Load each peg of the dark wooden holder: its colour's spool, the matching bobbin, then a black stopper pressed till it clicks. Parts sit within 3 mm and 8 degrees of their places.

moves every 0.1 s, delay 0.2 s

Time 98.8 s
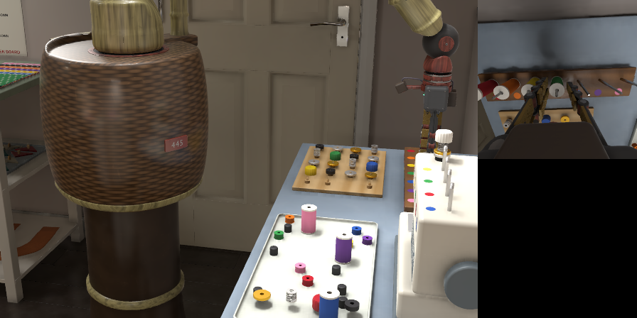C520 R615636623499600500477499403042e538494621

hold
hold
R498497500
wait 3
R498487500500500500503
R498474500
R495458497
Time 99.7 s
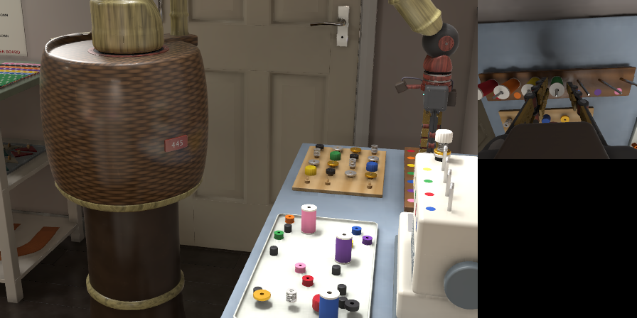C520 R615635623499600500477499403042e538493621

R488454492
R476461481
R465476470
R459492462
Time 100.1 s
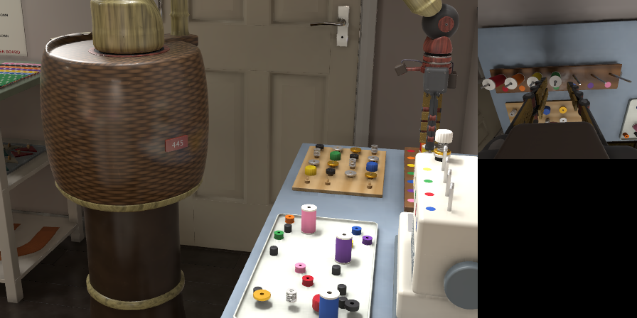C520 R612620621500600500477500403045e532478619

R460499460
R460503459
R461502458
R462502456
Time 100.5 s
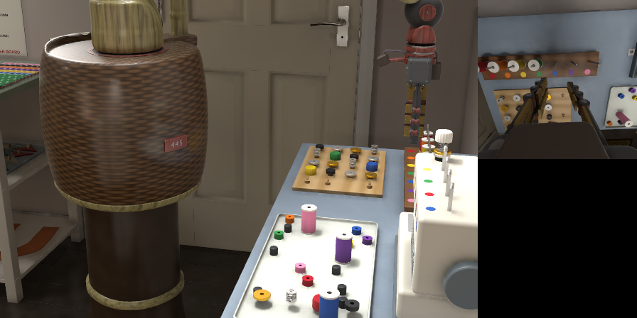C520 R596617606500600500477500403045e525469610

R464502455
R466502454
R467502453
R468502452
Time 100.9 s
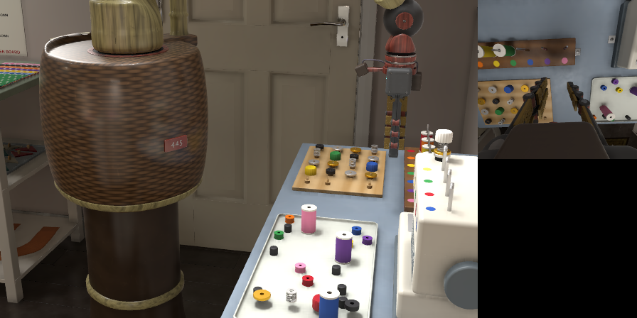C520 R582619588500600500477500403045e519465599

R470503451
R471503450
R473502449
R474501449
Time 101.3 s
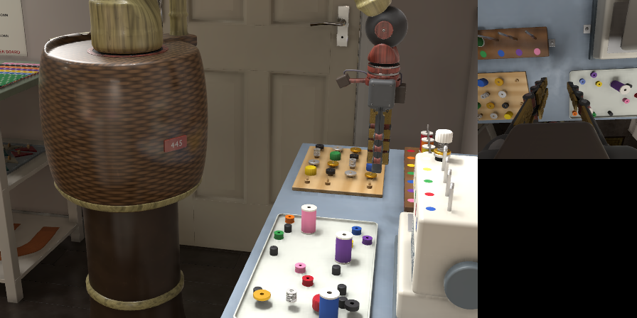C520 R569621569500600501477501403045e514464587

R475502448
R477502448
R478502447
R479502447
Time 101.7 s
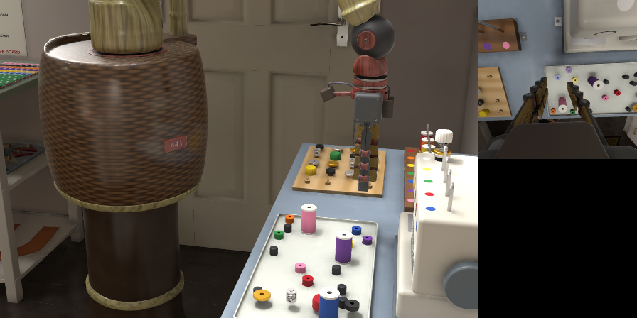C520 R559622548500600501477501403045e509465574

R479503447
R481502446
R481502446
R482502446
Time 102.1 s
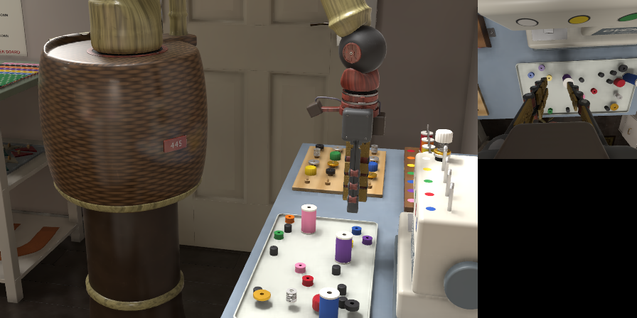C520 R551624526500600501477501403045e503469561

R482502446
R482502446
R482502446
R482503447
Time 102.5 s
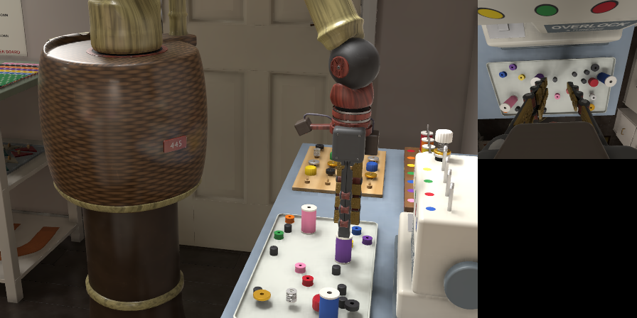C520 R544625504500600501477501403045e498474549

R482503449
R484504455
R487505463
R491507477
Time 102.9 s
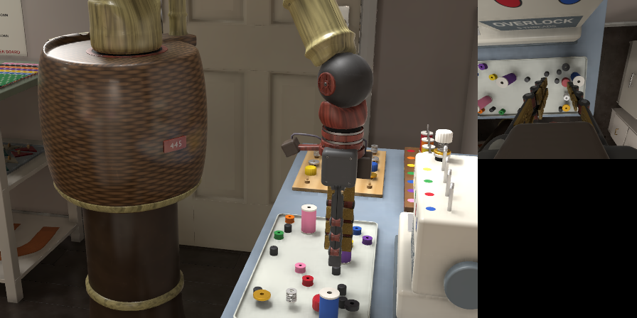C520 R537627482500600501477501403045e493482539

R495508487
R498505497
R500501500
hold
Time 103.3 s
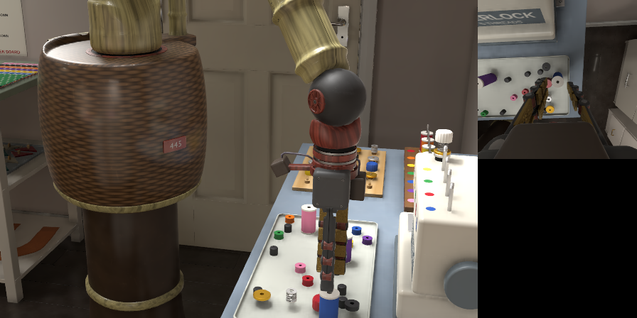C520 R534631473500600501477501403045e492487535

hold
hold
hold
hold
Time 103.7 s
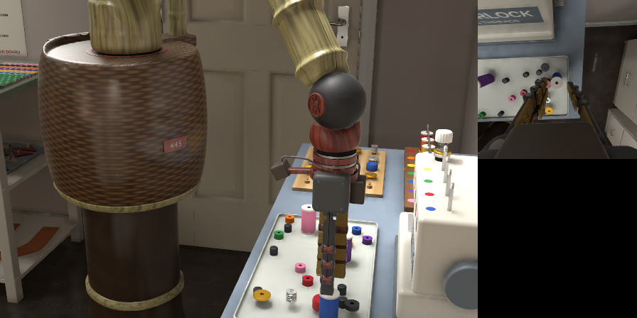C520 R534631473500600500477500403045e492487535

R500499501
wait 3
R499504501
R499511502
R499517502
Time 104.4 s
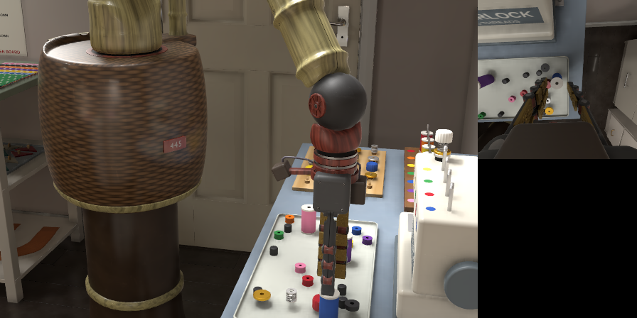C520 R535632473500600500477500403045e492488535

R500516500
R500512500
R499508501499500500487
R499504501
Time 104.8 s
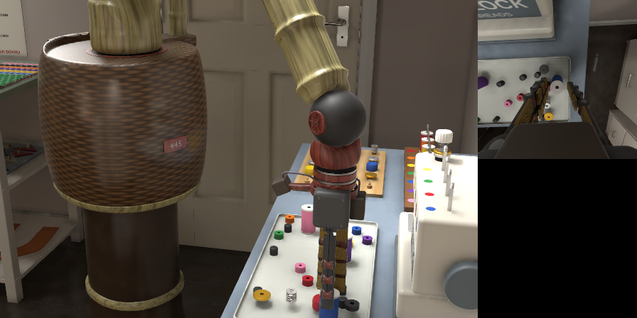C520 R535639473499600500477500403045e493493533

hold
hold
hold
R499499501500500499484
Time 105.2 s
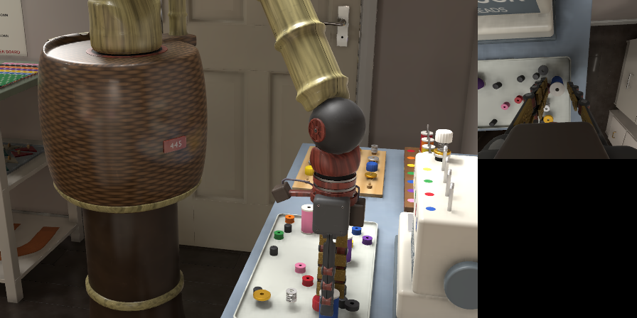C520 R535640473499600500477500403043e493494533

hold
hold
R499499501500500500496
hold
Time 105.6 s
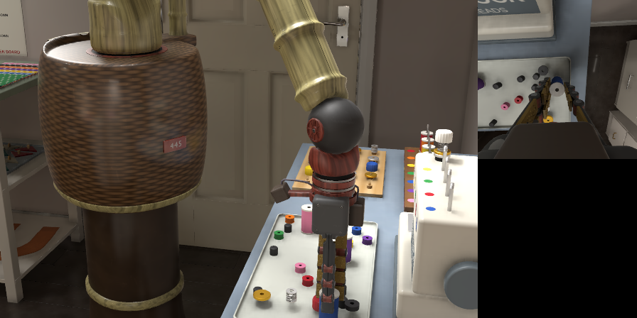C520 R535640473500600500477500403030e493494533

hold
hold
R499487501
R500475503
R504465513
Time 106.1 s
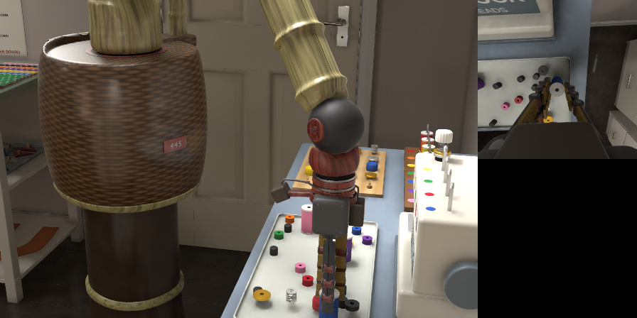C520 R534640474500600500477500403029e493493534

R508465528
R513474542
R516484551
R517492556501500501500
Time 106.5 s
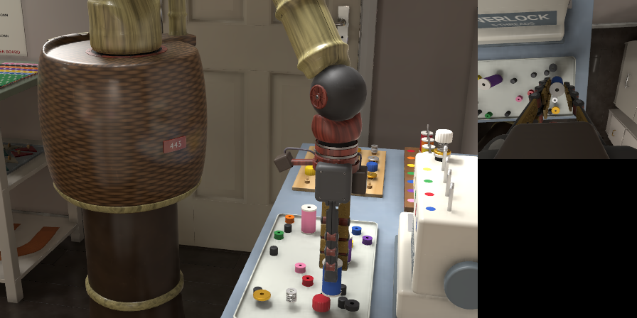C520 R538627483501600499477499403029e494480541

R518492556
R517492556
R516492556
R517492556
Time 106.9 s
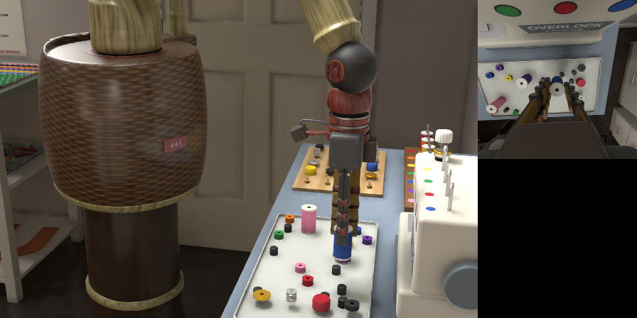C520 R545624506499600499476499403029e499472553

R518492555
R519492555
R519492554
R520492554
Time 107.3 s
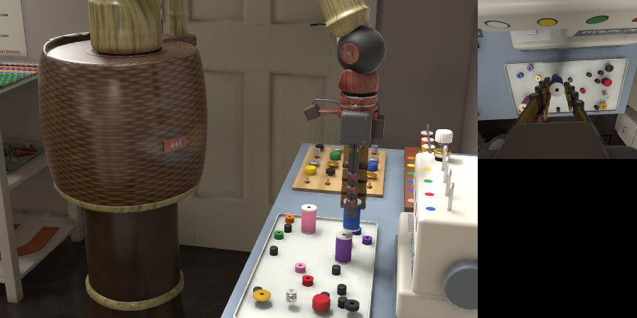C520 R553622528499600499477499403029e505466565

R522492554
R524491553
R525492552
R527491551
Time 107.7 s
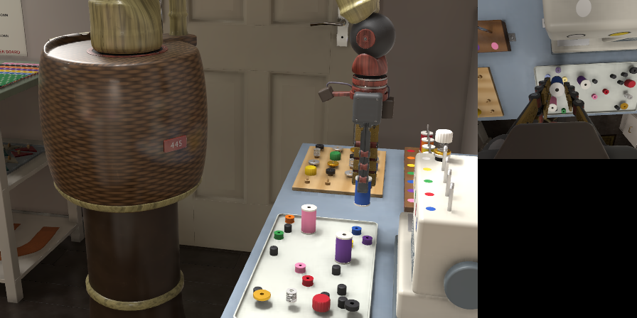C520 R562619550499600499477498403029e510463579

R528492550
R530491549
R532492548
R534492547
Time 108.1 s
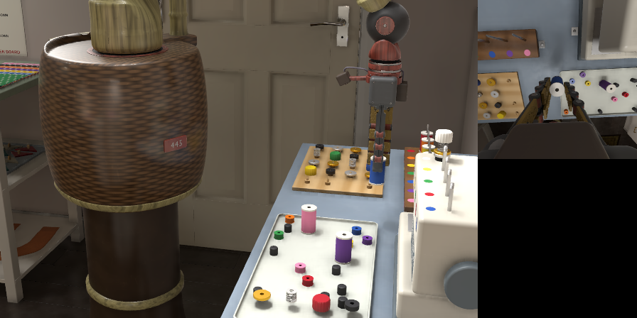C520 R574617571499600499476498403029e515462591

R536492545
R537492544
R538491542
R539491540
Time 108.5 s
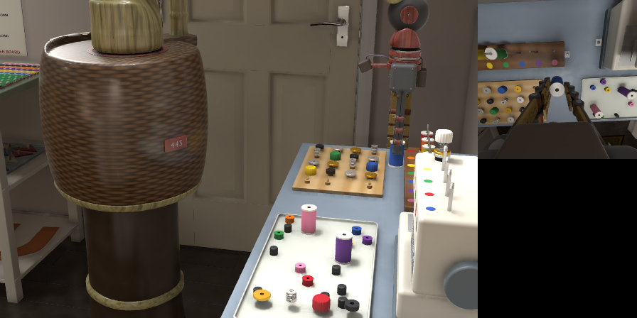C520 R589614589499600499476498403029e522465602

R539493538
R536495533
R531498526
R520502517
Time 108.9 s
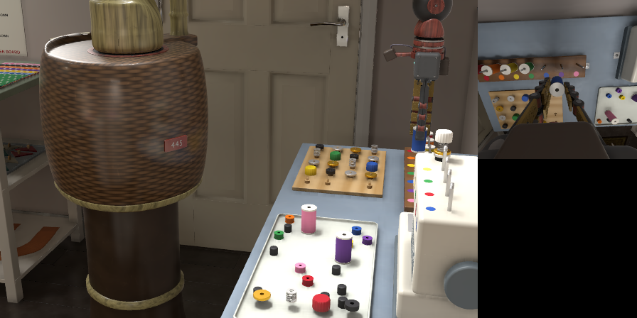C520 R605612605499600499476498403029e528471611

R510505509
R503504503
hold
hold
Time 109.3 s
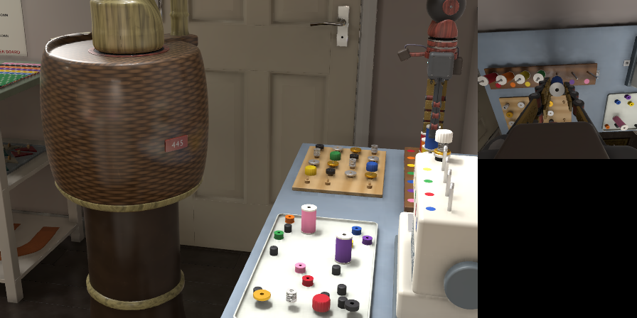C520 R612614610499600499476499403029e531476613

hold
hold
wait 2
R498497499
hold
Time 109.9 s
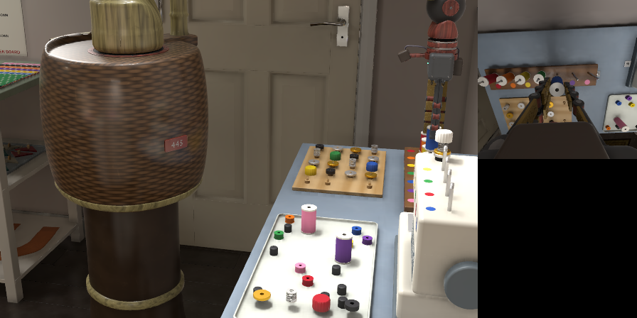C520 R612614610499600499477499403029e532476613

hold
hold
R498500500
R498502500
R498504500
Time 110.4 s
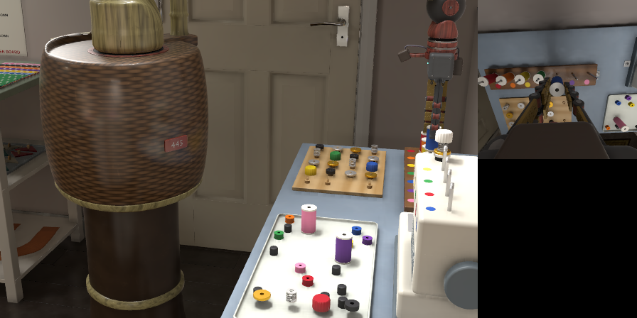C520 R612614609499600499476499403029e531476613

R499506500
R498512500
R498519501
R498524501
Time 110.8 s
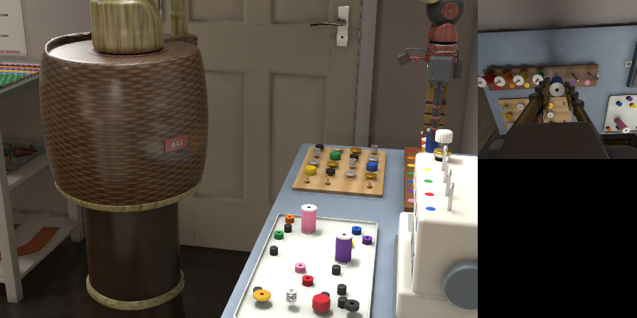C520 R612617609499600499476499403029e533479613

R499525500
R498523500
R498520500
R498515500
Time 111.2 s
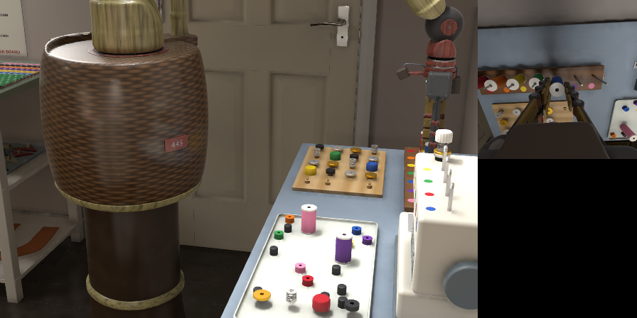C520 R612627609499600499477499403029e535486613

R498512500
R499508500
R498505500500500500511
R498502500
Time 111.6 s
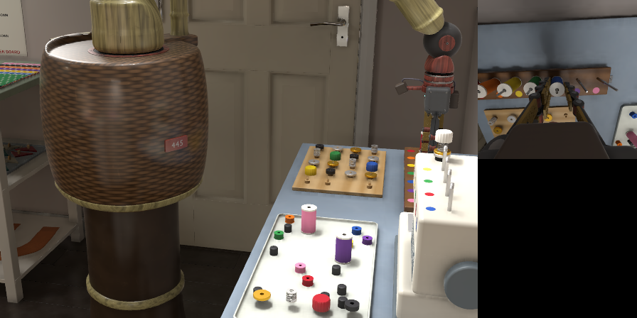C520 R612634609499600499477499403029e537491613

hold
hold
R499498500
hold
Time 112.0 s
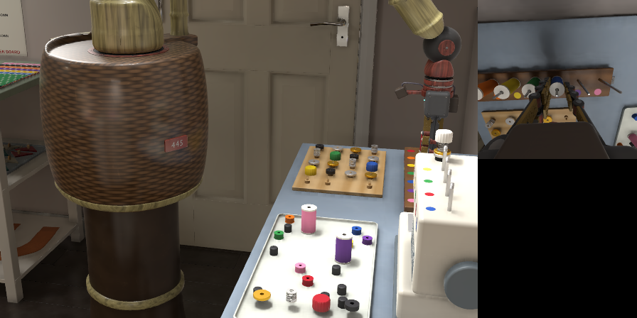C520 R611635609499600499477499403031e537491613

hold
hold
R498486500500500500503
R497473499
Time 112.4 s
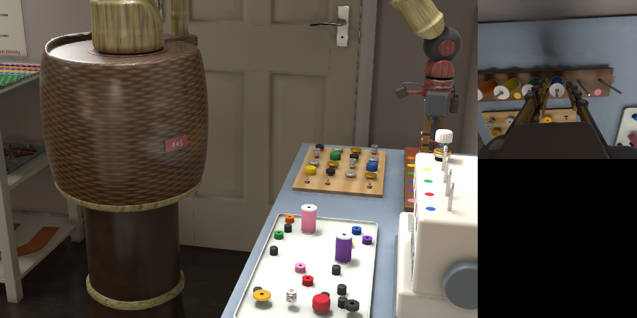C520 R612636609499600499477499403041e537491613

R494456496
R487450491
R476456482
R464471472
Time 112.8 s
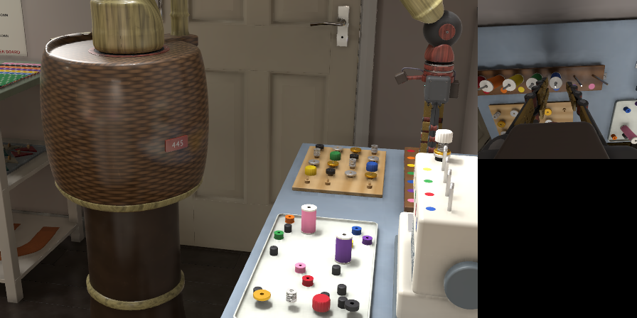C520 R609621608500600499476499403044e532479612

R457489464
R456501461
R456508460
R457508459
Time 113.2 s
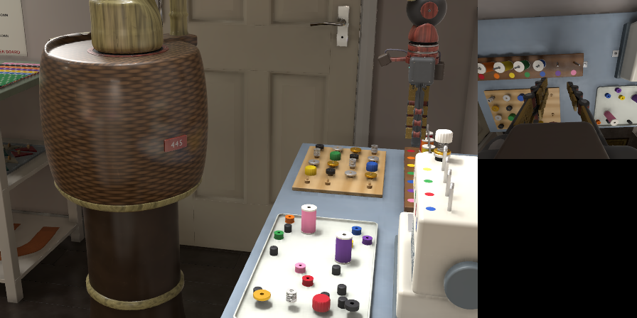C520 R594615595500600500477500403044e524468605

R458507457
R458507456
R460507454
R463506453
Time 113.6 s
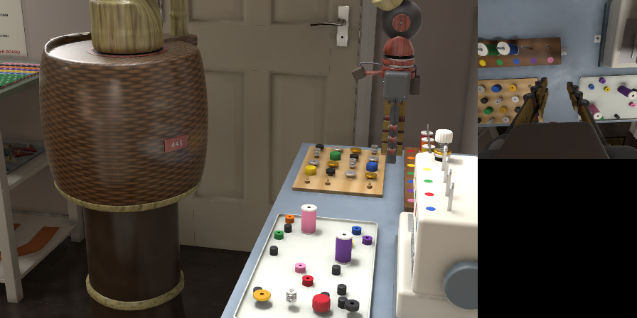C520 R577619578499600500477500403044e518464594

R465507452
R467507451
R469507449
R470507448
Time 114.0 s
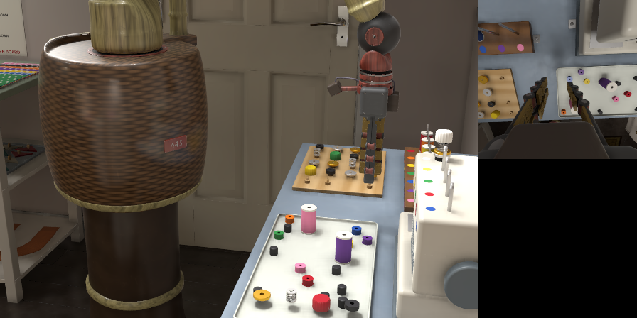C520 R563622558499600500477500403044e512464582

R473507447
R476508447
R481508452
R486509461
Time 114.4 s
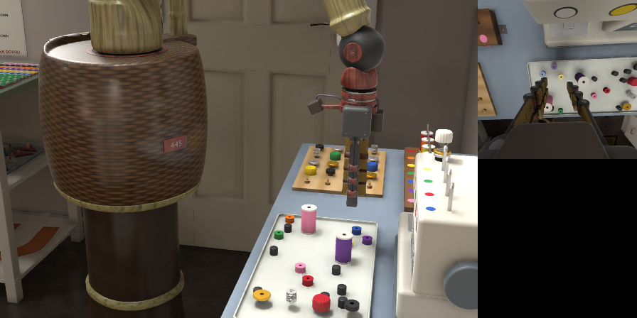C520 R552626537499600500477500403044e506468568

R492510474
R495510487
R498505496
hold
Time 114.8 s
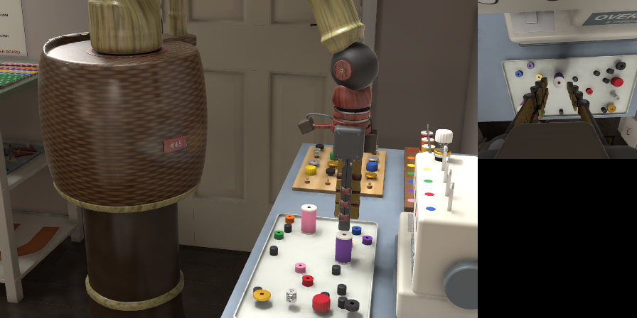C520 R548631525499600500477500403044e505473560

R499498500
hold
R499500499
R499505500
